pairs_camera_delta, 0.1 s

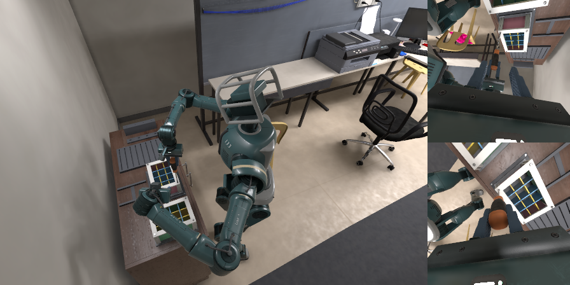R -204 104 1150, 1 70 71, -100 -3 4, 29. L -214 194 945, 4 -2 100, -100 -3 4, 46. Base. Camera 1975, -1 -69 -72

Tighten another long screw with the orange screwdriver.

R: position x=+0 y=+0 z=+0 rotation rx=+0.1 ry=-0.2 rz=+0.0 grip=-29 | L: position x=+0 y=+0 z=+0 | base forward=+0 left=+0 turn_left=+0.0
